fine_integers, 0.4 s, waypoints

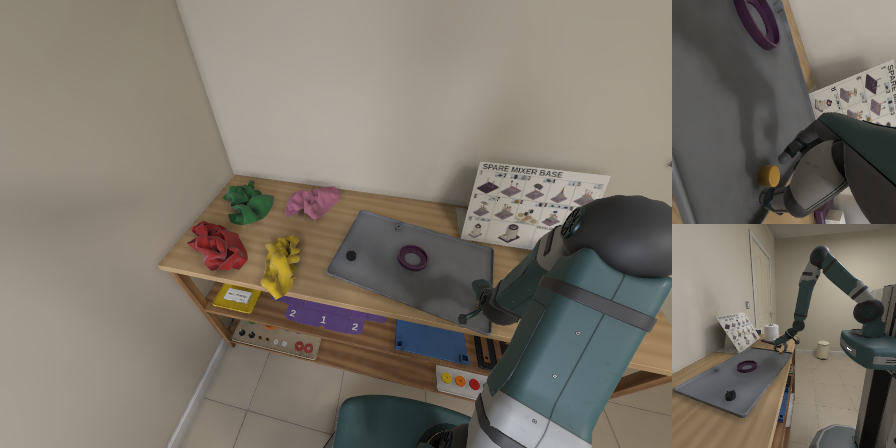R 497 -178 28, 7 -40 -91, 99 12 2, 22, tips 15 21 124, 15 72 126, 6 44 74. Base. Camera 19 190 780, 69 15 -71, 21 -98 0
49686,-17815,2754,18580,20790,-3756,2238,1544,2058,12442,1536,7241,12566,617,4353,7445,0,0,0

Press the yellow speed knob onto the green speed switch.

49686,-17815,1954,18582,20784,-3743,2259,1558,2041,12443,1526,7265,12568,614,4353,7456,-22,0,-4
